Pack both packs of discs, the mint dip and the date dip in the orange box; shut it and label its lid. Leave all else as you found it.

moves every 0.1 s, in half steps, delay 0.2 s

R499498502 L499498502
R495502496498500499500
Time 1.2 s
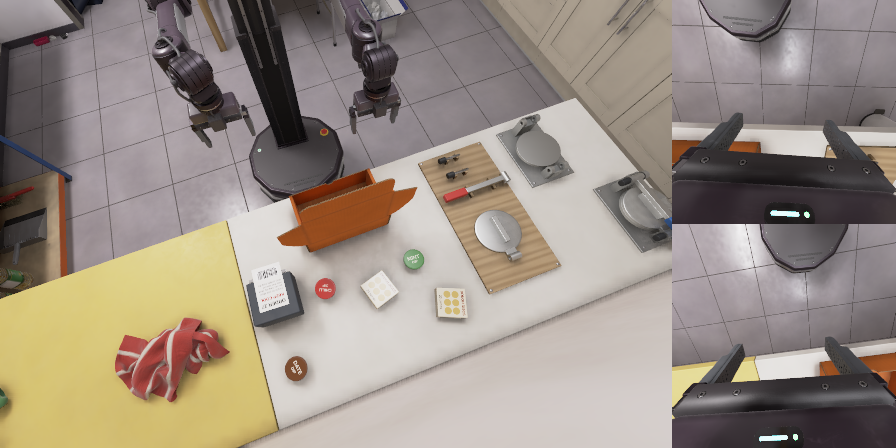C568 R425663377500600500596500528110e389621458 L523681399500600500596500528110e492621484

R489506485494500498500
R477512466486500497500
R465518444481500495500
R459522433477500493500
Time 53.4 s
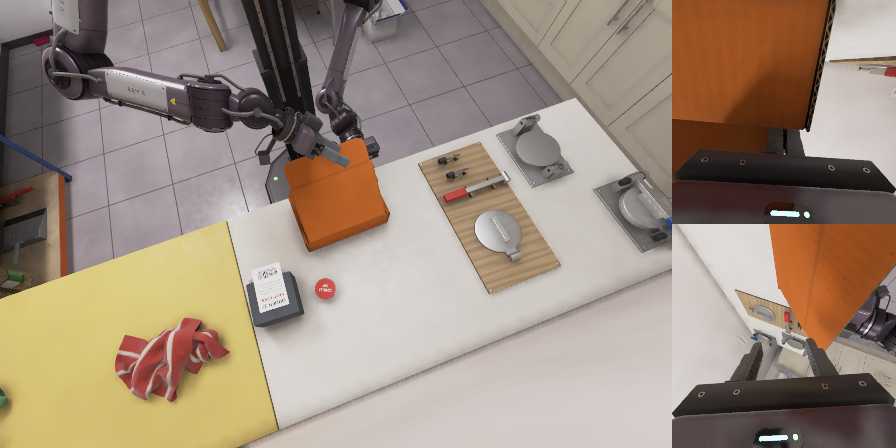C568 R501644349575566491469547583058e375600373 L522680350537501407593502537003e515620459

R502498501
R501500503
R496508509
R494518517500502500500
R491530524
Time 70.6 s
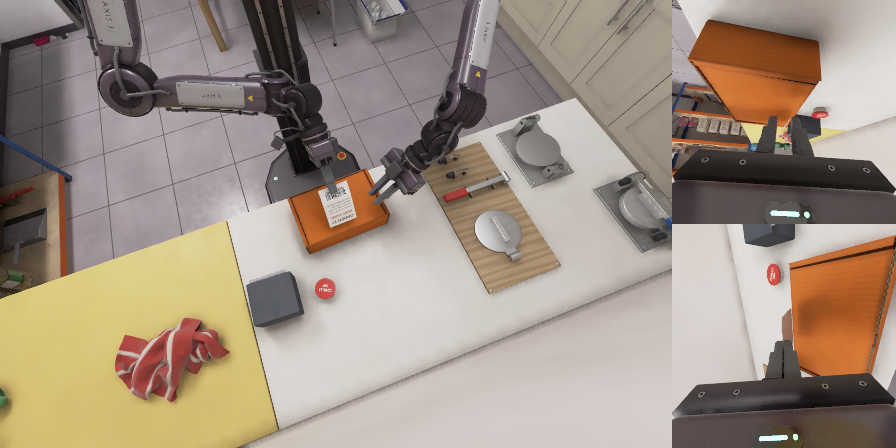C568 R495663336526571434473571565000e396607369 L520676336437571468546500411018e574587423

hold
hold
hold
hold
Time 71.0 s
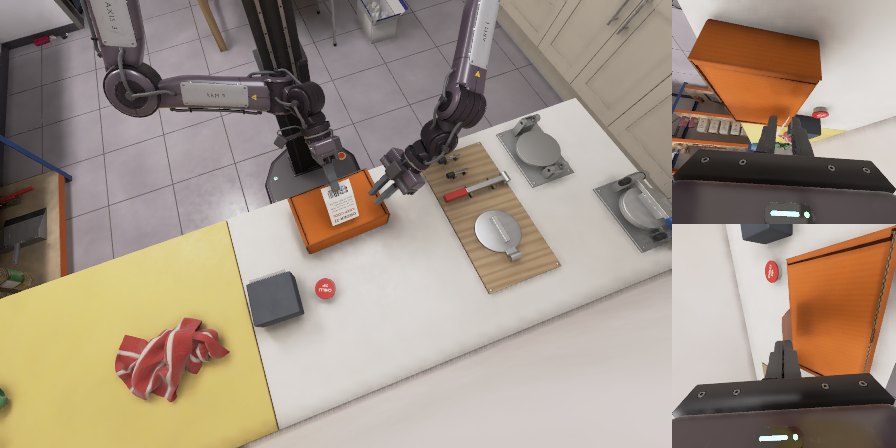C568 R496664337526571434474571565000e398607369 L520676336437571468546500411018e574587423

R497514501
R496530505
R494536515
R491536524 L496498500
R487538529 L486502497
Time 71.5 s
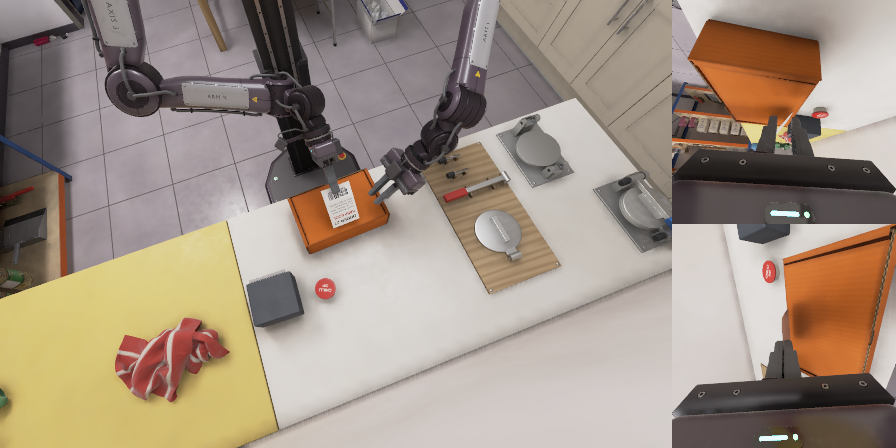C568 R496667337526571434474571566000e398608370 L520676336437571468546500411018e574587423

R488540527 L473508492
R490540522 L453516484
R492540516 L436520478
R494536511 L434522475500502500500e460516457
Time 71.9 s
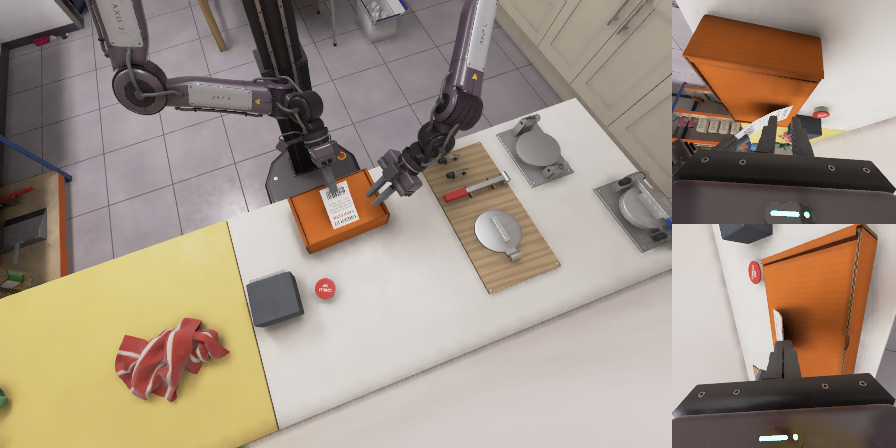C568 R494676342526571434474571565000e398610373 L518677335437571468546500411018e573588422

R495528507 L442524478
R497514503 L463526486
L482530497
L495524502
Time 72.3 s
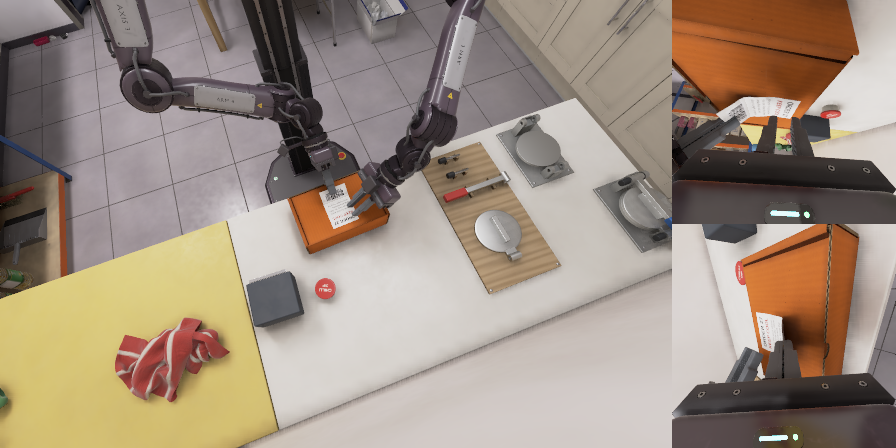C568 R493684345526570434474571565000e400612376 L504682330437571469545500411018e565592414

L500518504
L501510503
hold
hold
